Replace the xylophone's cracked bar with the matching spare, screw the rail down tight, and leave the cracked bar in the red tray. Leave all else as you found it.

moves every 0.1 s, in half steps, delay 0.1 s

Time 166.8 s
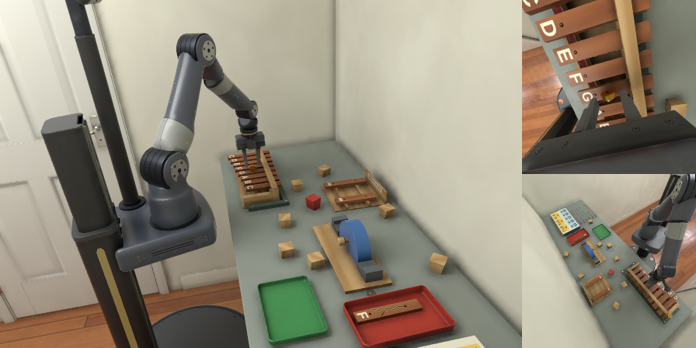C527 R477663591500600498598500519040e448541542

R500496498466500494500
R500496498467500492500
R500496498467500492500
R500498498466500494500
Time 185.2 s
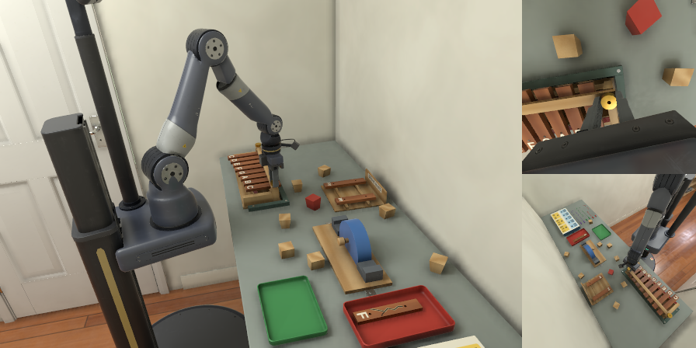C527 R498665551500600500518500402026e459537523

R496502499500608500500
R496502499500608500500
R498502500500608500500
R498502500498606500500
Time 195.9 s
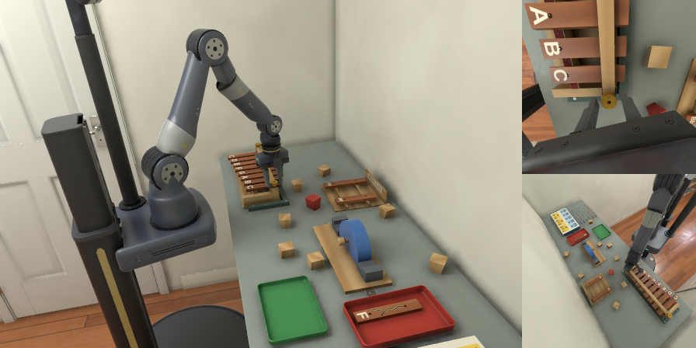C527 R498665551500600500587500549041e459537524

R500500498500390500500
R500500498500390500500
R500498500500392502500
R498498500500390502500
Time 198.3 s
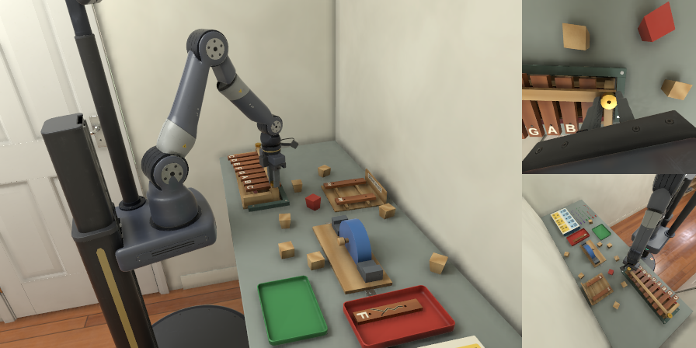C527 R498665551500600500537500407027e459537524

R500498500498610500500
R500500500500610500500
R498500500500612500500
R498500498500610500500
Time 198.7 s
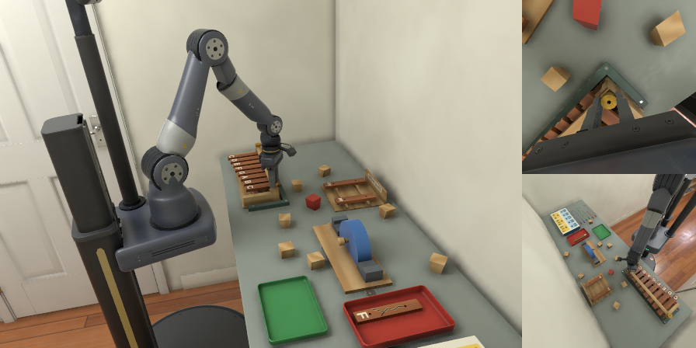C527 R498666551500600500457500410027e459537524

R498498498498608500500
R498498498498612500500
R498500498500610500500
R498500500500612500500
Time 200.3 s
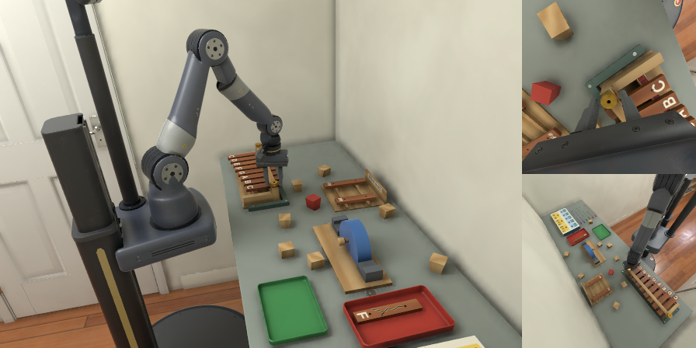C527 R498665551500600500400500506040e459537524

R500500498500392500500
R498498498500392500500
R498498498500392500500
R498500498500390502500
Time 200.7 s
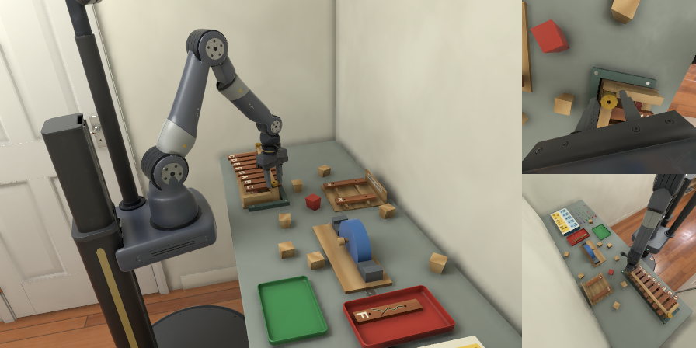C527 R498665551501600500427500432040e459537524

R500500498500388502500
R500498498502388500500
R498498500502392500500
R498500500500392500500
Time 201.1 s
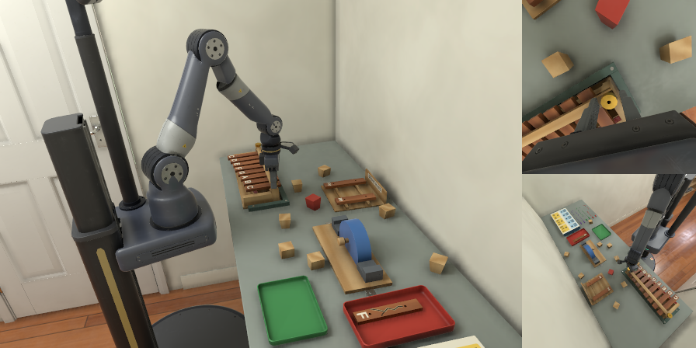C527 R498665551500600500502500400040e459537524

R500500498500390500500
R500498498500390500500
R500498498500388500500
R498500500500388502500
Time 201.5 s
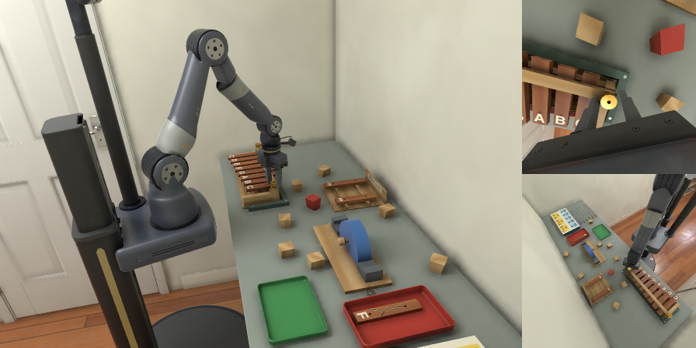C527 R498665551500600500575500434040e459537524

R498500498500390502500
R500500498500388500500
R500498498502390500500
R498498500500390500500
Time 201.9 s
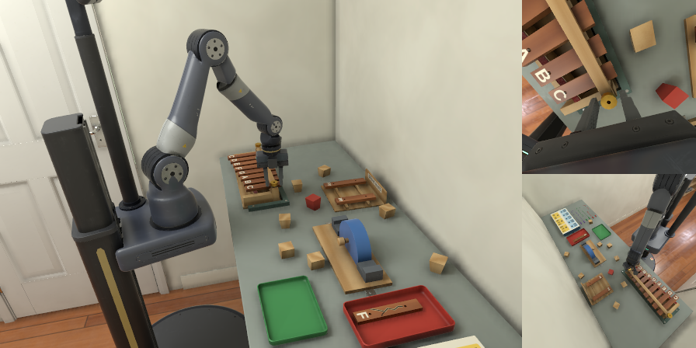C527 R498666551500600500599500510040e459537524

R498498498500390500500
R500500498500388500500
R500500498502390500500
R500498500502390500500
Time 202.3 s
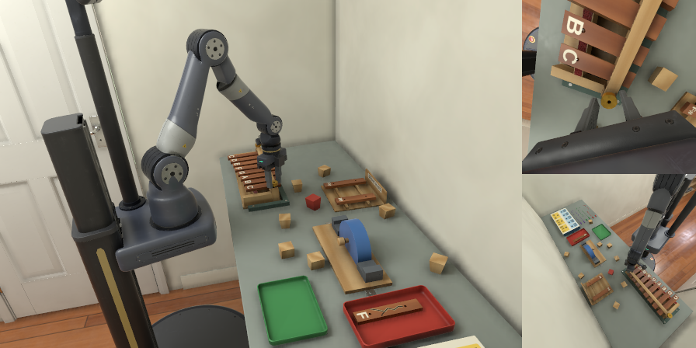C527 R498666551500600500559500581040e459537524

R498498498500392500500
R498500498500390500500
R498500500500396500479
R500498500500436500500
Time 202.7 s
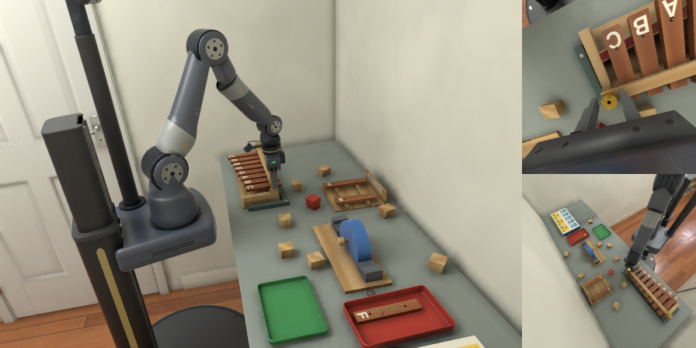C527 R498666551500600500481500598040e459537524

R500498498500488500500
R500500498500544500500
R500500498500588500500
R500500498500606500500
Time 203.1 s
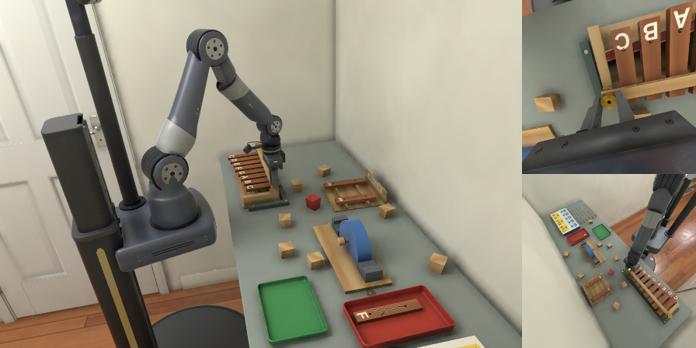C527 R498666551500600500486500599027e459537524

R500500498500610500500
R500500498500610500500
R500500498500610498500
R500500498498610498500
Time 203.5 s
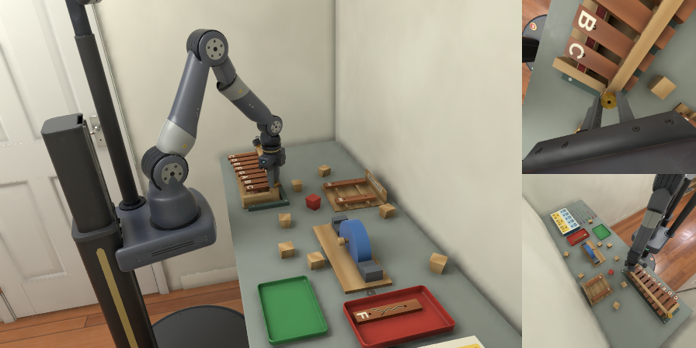C527 R498666551500600500564500577027e459537524

R500500498498608500500
R500500498500610500500
R500500498500610500500
R500500498500610500500
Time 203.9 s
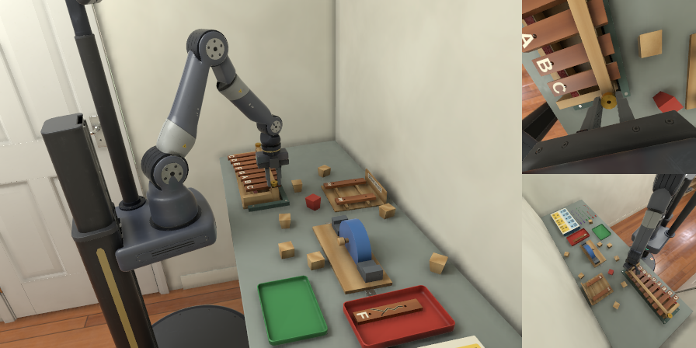C527 R498666551500600500600500506027e459537524

R500500498500612500500
R500500498500612500500
R500500498498610500500
R498500498498612500500
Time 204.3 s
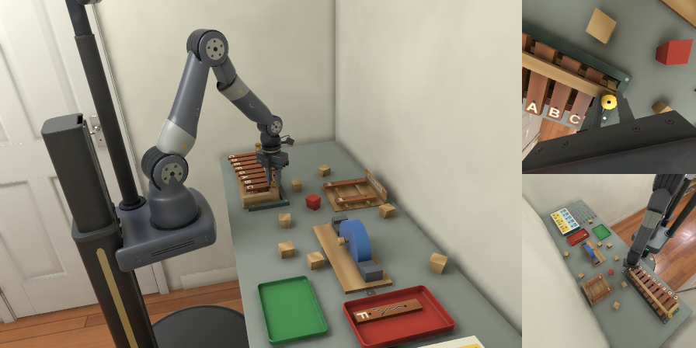C527 R498666551500600500572501430027e459537524

R500500498498610498500
R500500498498608498500
R500500498498608498500
R500500498500610500500
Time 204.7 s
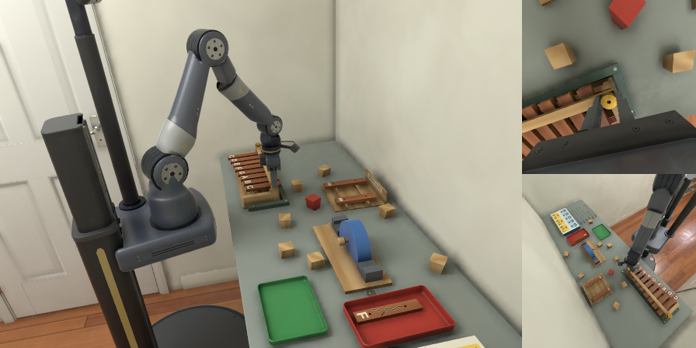C527 R498666551500600500498500400027e459537524

R498500498500612500500
R498500498498612500500
R498500498498610500500
R500500498498610500500
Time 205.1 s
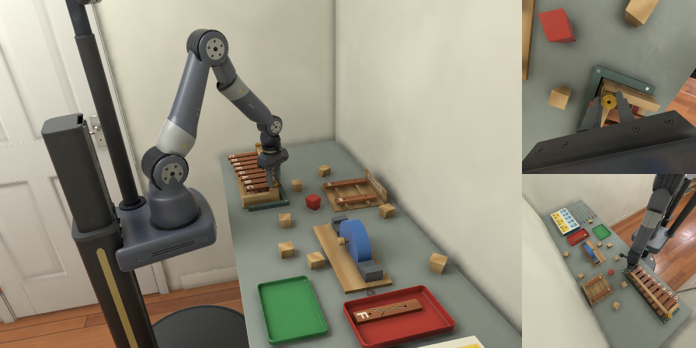C527 R498666551500600500424500435027e459537524

R500500498500608500500
R500500498500608500500
R500500498500608500500
R500500498498612500500
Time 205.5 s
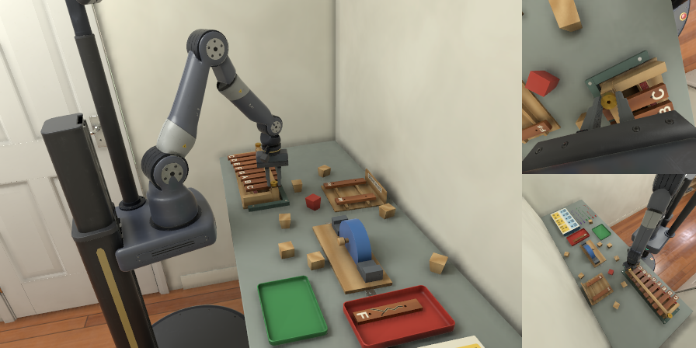C527 R498666551500600500401500512027e459537524

R500500498498602500500
R500500498500564498500
R500500498500522498500
hold
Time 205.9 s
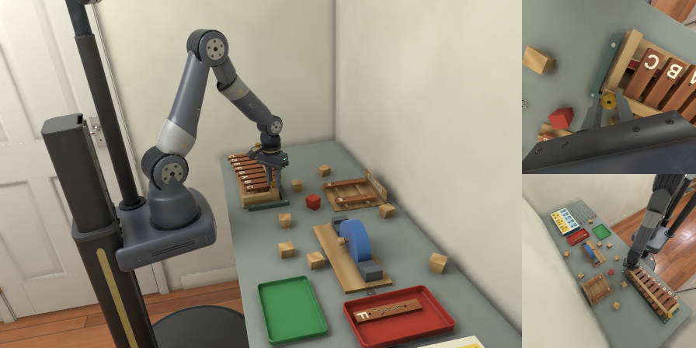C527 R498666551500600501424500565027e459537524

hold
R500500498500456500513
R500500498500410500500
R500500498500392500500
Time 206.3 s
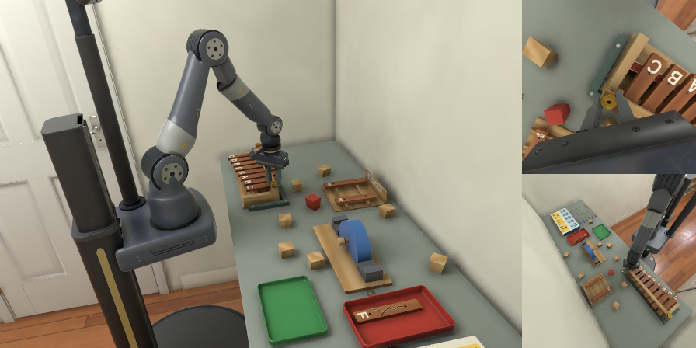C527 R498666551500600500411500547032e459537524

R498498500500396500500
R498498500500394500500
R498498498500394500500
R500500498500394500500
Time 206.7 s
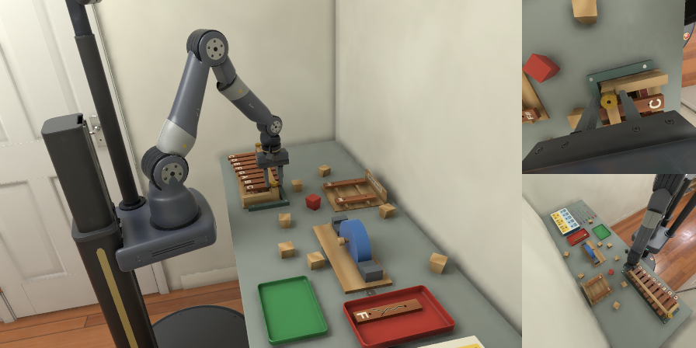C527 R498666551500600500405500469040e459537524

R500500498502394500500
R498498498502394502500
R498498498500394500500
R500500500500394500500
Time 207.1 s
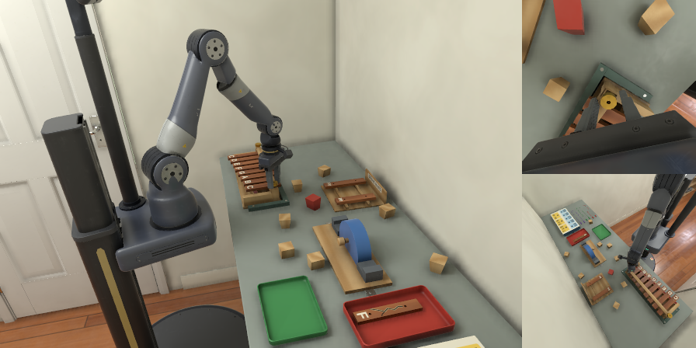C527 R498666551500600500455500411040e459537524

R500500500500392500500
R500498498500396500500
R498498498500396500500
R498500498500394502500
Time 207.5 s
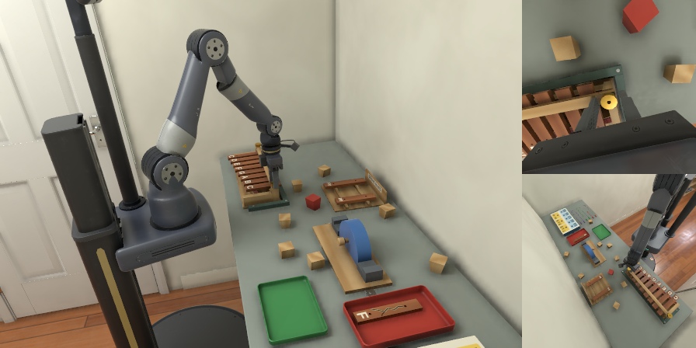C527 R498666551500600500534500406040e459537524

R498500498500394502500
R500498498500392500500
R500498500502394500500
R498500500502396500500
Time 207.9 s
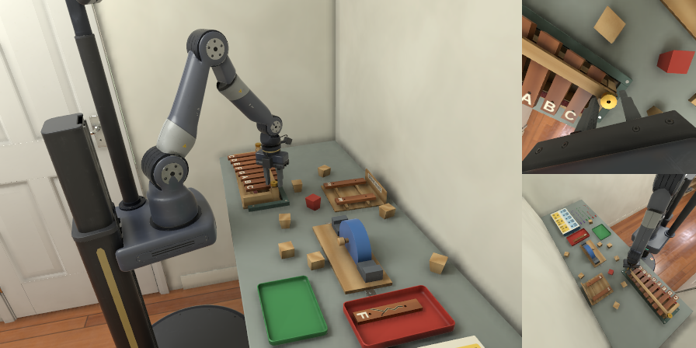C527 R498666551500600500591500458040e459537524

R498500498500394500500
R500498498500392500500
R500498498500400500473
R500500498500440500500
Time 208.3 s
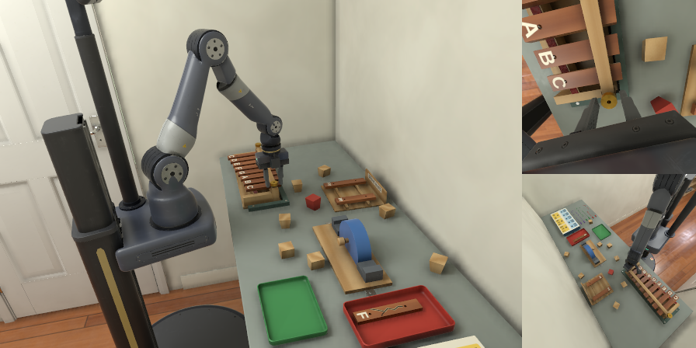C527 R498666551500600500594500535040e459537524

R498500500500484500500
R498498500500542500500
R498498500500586500500
R498498500500606500500
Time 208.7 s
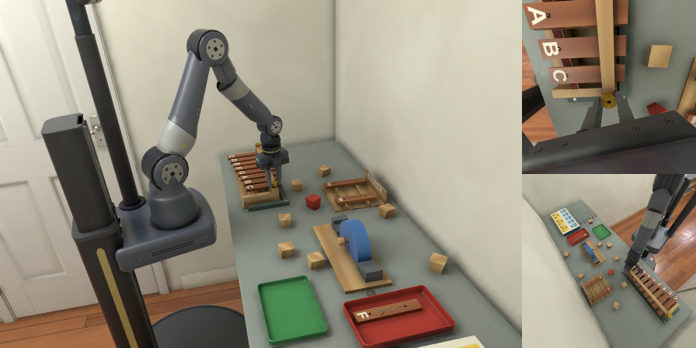C527 R498666551500600500595500531027e459537524

R500498500500606500500
R500498500500608500500
R500498500500610500500
R500498500498606498500
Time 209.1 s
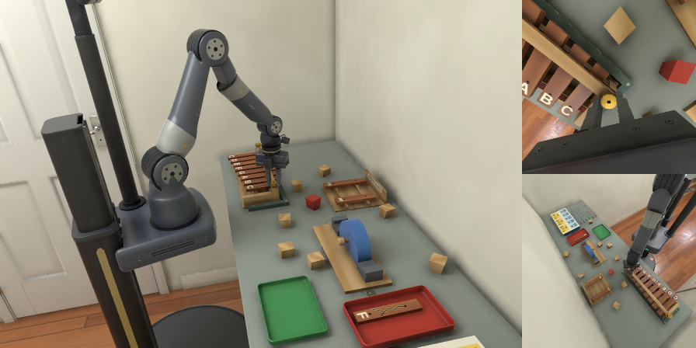C527 R498666551500600500588500453027e459537524

R500498498498608498500
R500500498500608500500
R500500498500606500500
R500500498500606498500
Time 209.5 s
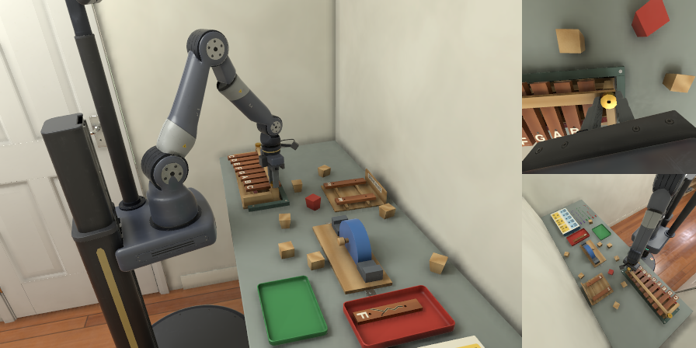C527 R498666551500600500528500404027e459537524

R500500498498608498500
R500500498498606500500
R500498498500606500500
R500498498500608500500
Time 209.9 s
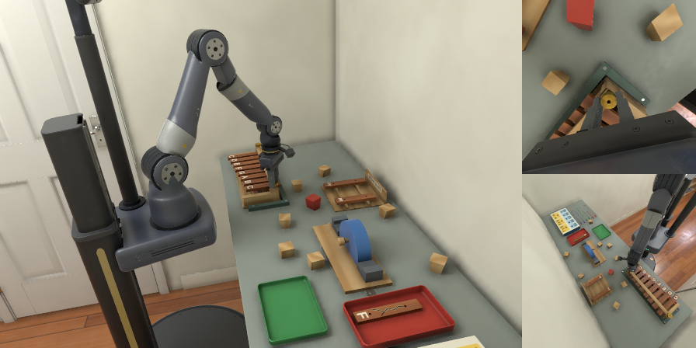C527 R498666551500600500450500414027e459537524

R500500498500602500500
R500498498500574500500
R500498498500542500500
R500498498500530500500
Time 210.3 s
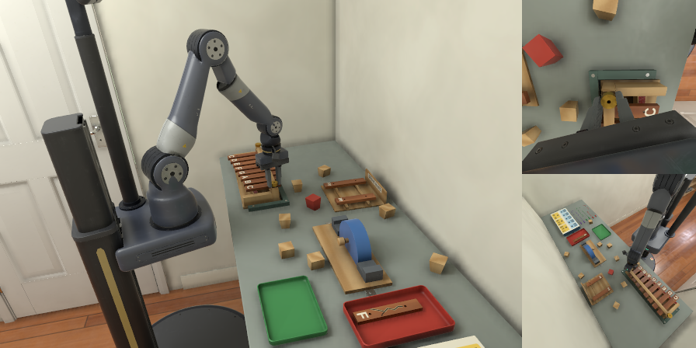C527 R498666551500600501408500460027e459537524

R500498498500526500500
R500498498498526500500
R500500498498526500500
R500500498500528500500
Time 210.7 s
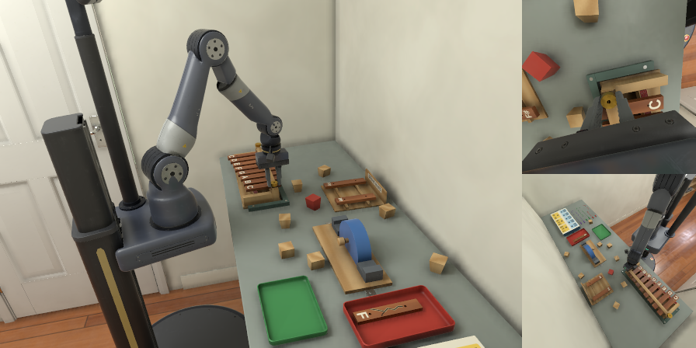C527 R498666551500600500402500479027e459537524

R500500498500528500500
R498500498500520500500
R498500498500514500500
R500500498500500500500
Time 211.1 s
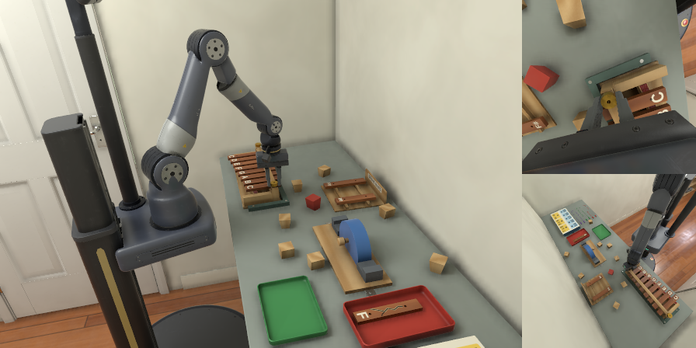C527 R498666551500600500400500494027e459537524

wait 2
R500500498500498500500
hold
R500500498500498500518
hold
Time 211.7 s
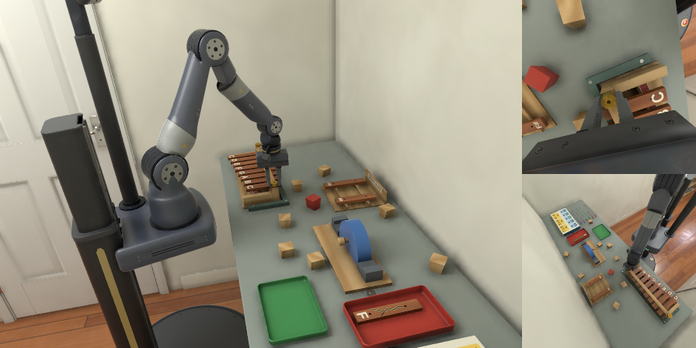C527 R498666551500600500400500494027e459537524

hold
R498498500
hold
R498492498
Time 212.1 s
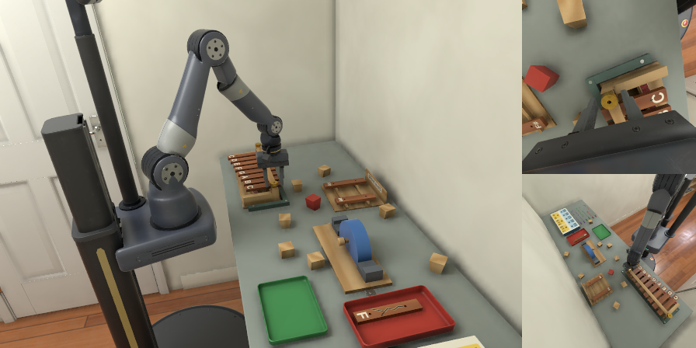C527 R498666551500600500400500493045e459537524

R500484498
R500476498
R500466500500500500515
R498454498
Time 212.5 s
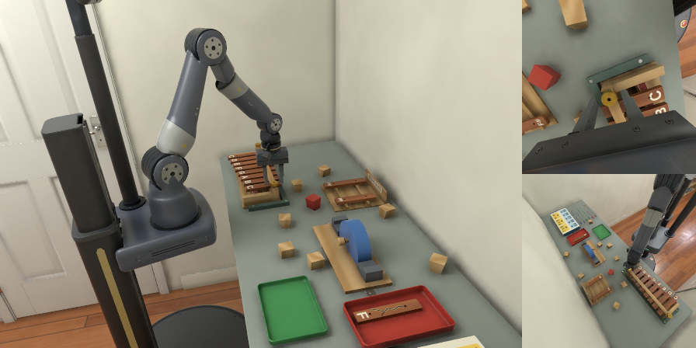C527 R498663551500600500400500493045e458536523

R498442498
R495426495
R491412492
R482414487
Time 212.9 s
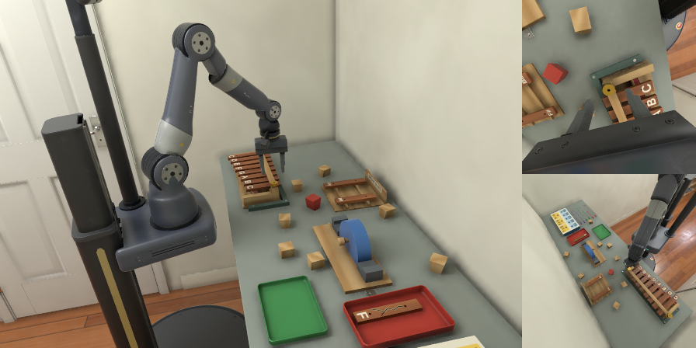C527 R498650551500600500400500493060e450531517

R473420481
R460450473
R449474465
R453492466
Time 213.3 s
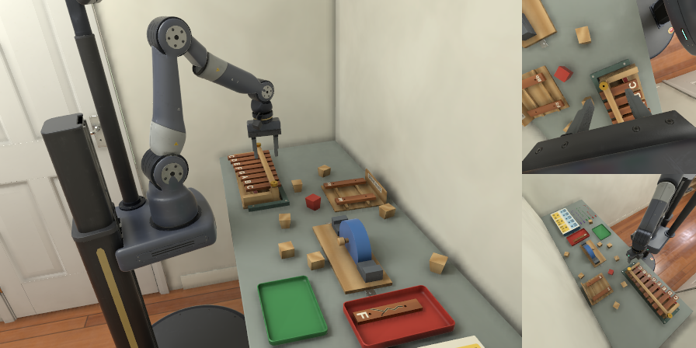C527 R492634547500600500400500493060e436526508

R462498473
R478500484
hold
hold
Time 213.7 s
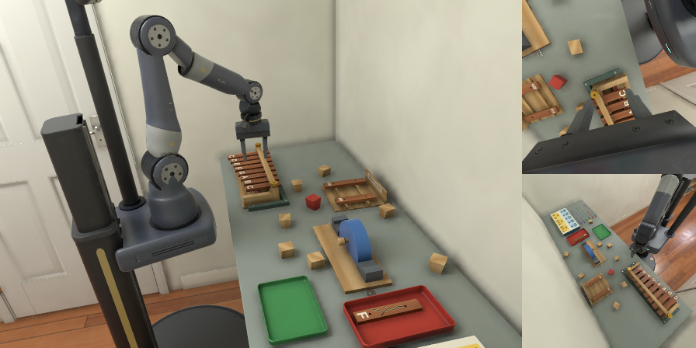C527 R484633541500600500400500493060e428524503

hold
hold
hold
R500502500
hold
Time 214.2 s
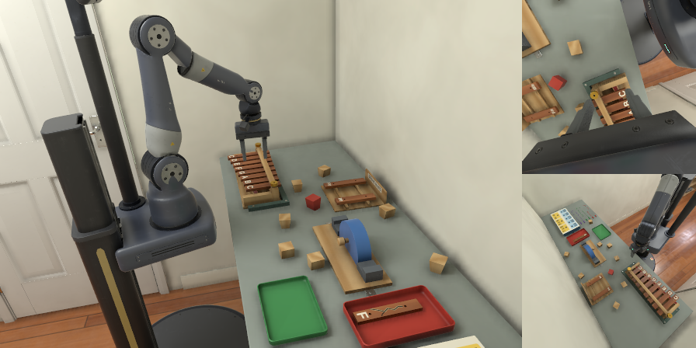C527 R484633541500600500400500493060e428524503

hold
hold
hold
hold
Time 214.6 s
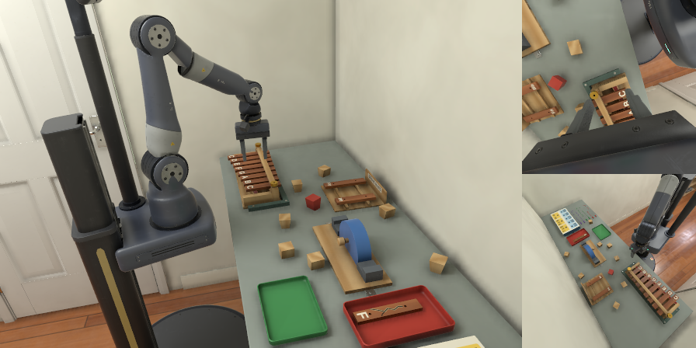C527 R484634541500600500400500493060e429524503

hold
hold
hold
hold
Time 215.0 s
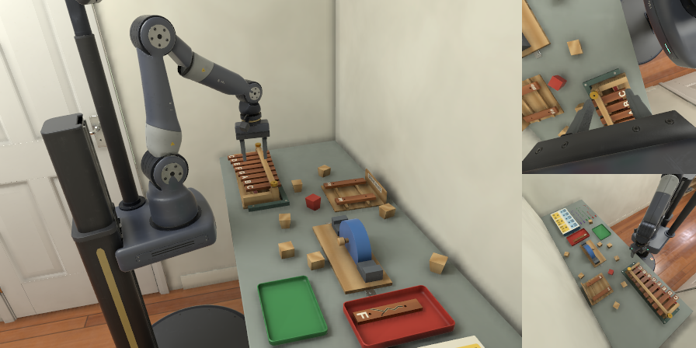C527 R484634541500600500400500493060e429524503

done
